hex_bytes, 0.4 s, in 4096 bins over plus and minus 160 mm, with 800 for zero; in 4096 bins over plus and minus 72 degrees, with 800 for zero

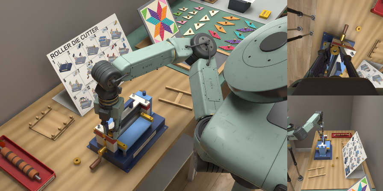R -105 841 720, 0 100 0, -95 0 32, 26. Base. Camera 1022, 0 68 73, 100 -1 0

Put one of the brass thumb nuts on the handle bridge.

7FA80080180B7FC808A88800800800
